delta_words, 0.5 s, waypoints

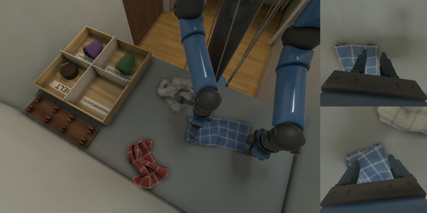R 128 682 204, 0 100 0, 34 0 94, 77. L 328 676 86, 0 100 0, -45 0 -89, 36. Base. Camera 731, -4 93 37, 100 4 0

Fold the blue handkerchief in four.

R left 4 up 5 near 4 cw 8 close 8 L right 6 up 9 away 2 tipaway 0 B500500500
